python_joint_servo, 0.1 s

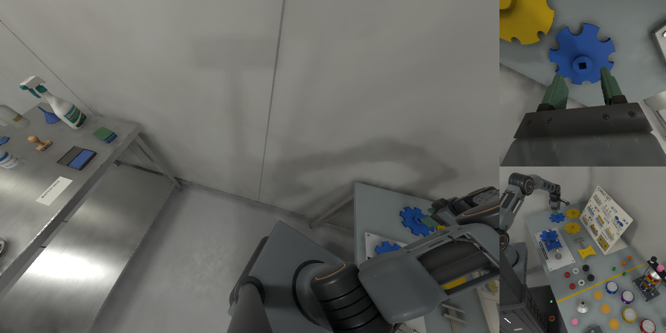R joints 33 58 69 0 53 77, 541 -310 922, 0 1 -100, -94 34 1, 55. Torso joints 588. Base. Camera -3 204 1600, 43 28 -86, 55 -84 0
arm.servo_j([0.574, 1.015, 1.210, 0.005, 0.924, 1.344])
arm.gripper.move(0.055)
torso.move(0.588)
base.move(0.000, 0.000, 0.000)

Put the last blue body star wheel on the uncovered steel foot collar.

arm.servo_j([0.574, 1.039, 1.201, 0.005, 0.909, 1.353])
